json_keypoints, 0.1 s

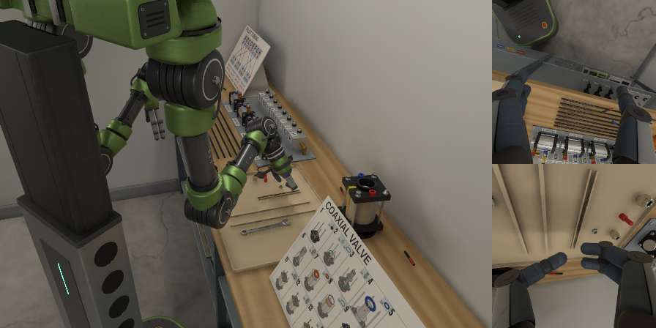R 541 -189 940, 42 4 -91, 34 92 19, 18, tips 0 -18 129, 12 17 131, -12 17 130. L 414 320 1040, 0 0 -100, 42 91 0, 126, tips 0 75 145, 12 -74 147, -12 -74 147. Base. Camera -461 -785 1780, 66 51 -55, 61 -79 1
{"right": {"points": [490.7, -193.2, 1049.1, 534.7, -206.3, 936.6, 547.5, -171.4, 943.9], "thumb": [0.0, -18.1, 129.1], "index": [11.5, 17.1, 130.5], "middle": [-11.5, 16.5, 130.1]}, "left": {"points": [413.6, 320.5, 1160.5, 444.6, 386.6, 1040.5, 382.9, 254.2, 1040.4], "thumb": [0.0, 75.2, 145.4], "index": [11.5, -74.1, 146.5], "middle": [-11.5, -74.1, 146.5]}, "base": [0.0, 0.0, 0.000]}

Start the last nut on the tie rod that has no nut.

{"right": {"points": [524.4, -174.0, 1047.2, 554.0, -189.7, 930.4, 554.8, -151.8, 931.7], "thumb": [0.0, -17.3, 128.9], "index": [11.5, 17.6, 130.9], "middle": [-11.5, 16.0, 129.9]}, "left": {"points": [413.5, 320.4, 1160.5, 444.6, 386.6, 1040.5, 382.8, 254.1, 1040.4]}, "base": [0.0, 0.1, 0.000]}
